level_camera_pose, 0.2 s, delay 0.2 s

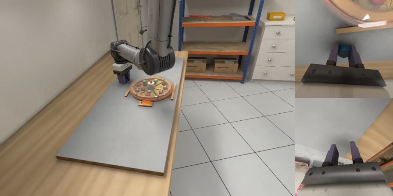R 45 368 1174, 0 100 0, -41 0 91, 35. L -153 461 906, 0 100 0, -51 0 -86, 30. Base. Camera 495, -3 54 84, 100 6 0
R511592543500600500459500591035 L462615477500600500449500414030 B500500500

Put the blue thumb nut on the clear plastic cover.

L462605476500600500467500406020
